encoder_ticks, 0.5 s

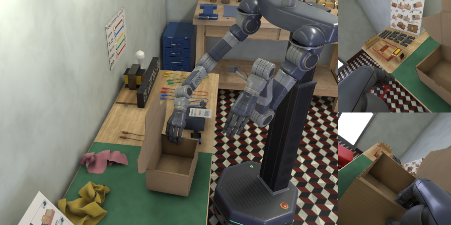R joints 10 44 -64 60 66 -28 -33, 590 104 105, 23 32 -92, 52 76 40, 6, tips 15 34 124, 21 55 126, 4 55 125, -13 57 122, -27 62 109. L joints -1 34 19 123 -15 -116 13, 448 303 305, 13 -17 -98, -78 -63 0, 96, tips 15 12 123, 21 -106 124, 4 -106 125, -13 -107 122, -28 -104 102. Torso joints 666. Base. Camera 1038 1193 1089, -29 -77 -57, -93 36 -1
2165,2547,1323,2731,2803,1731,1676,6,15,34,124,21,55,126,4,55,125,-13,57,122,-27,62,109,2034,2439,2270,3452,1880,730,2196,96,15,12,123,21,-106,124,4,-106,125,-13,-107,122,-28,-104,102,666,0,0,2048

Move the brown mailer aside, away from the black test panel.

2155,2537,1327,2703,2838,1753,1627,0,17,52,118,20,44,122,4,51,123,-12,56,121,-27,62,109,2034,2439,2270,3450,1880,731,2196,96,15,12,123,21,-106,124,4,-106,125,-13,-107,122,-28,-104,102,666,0,0,2048
